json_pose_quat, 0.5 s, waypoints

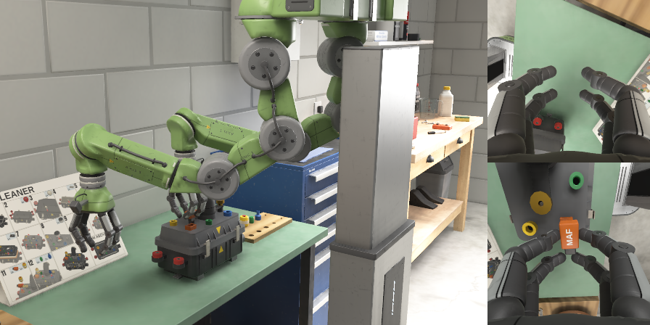R 399 102 982, -1 -1 -100, -100 2 1, 20, tips 18 -17 147, 18 19 147, -18 11 145, -18 -12 145. L 423 411 977, 0 -1 -100, 95 31 0, 32, tips 18 24 146, 18 -24 147, -18 -24 147, -18 24 147. Base. Camera -584 1255 1480, 55 -80 -23, -82 -57 1
{"right": {"position": [0.399, 0.102, 0.982], "rotation": [0.008, 0.702, -0.712, 0.002], "gripper": 0.020, "thumb": [0.018, -0.017, 0.147], "index": [0.018, 0.019, 0.147], "middle": [-0.018, 0.011, 0.145], "ring": [-0.018, -0.012, 0.145]}, "left": {"position": [0.423, 0.411, 0.977], "rotation": [0.001, 0.589, 0.808, -0.002], "gripper": 0.032, "thumb": [0.018, 0.024, 0.146], "index": [0.018, -0.024, 0.147], "middle": [-0.018, -0.024, 0.147], "ring": [-0.018, 0.024, 0.147]}, "base": [0.000, 0.000, 0.000]}

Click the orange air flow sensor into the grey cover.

{"right": {"position": [0.403, 0.104, 0.980], "rotation": [0.003, 0.702, -0.713, 0.001], "gripper": 0.006, "thumb": [0.018, -0.015, 0.146], "index": [0.018, 0.016, 0.146], "middle": [-0.018, 0.016, 0.146], "ring": [-0.018, -0.017, 0.146]}, "left": {"position": [0.422, 0.410, 0.978], "middle": [-0.018, -0.025, 0.147], "ring": [-0.018, 0.025, 0.146]}}
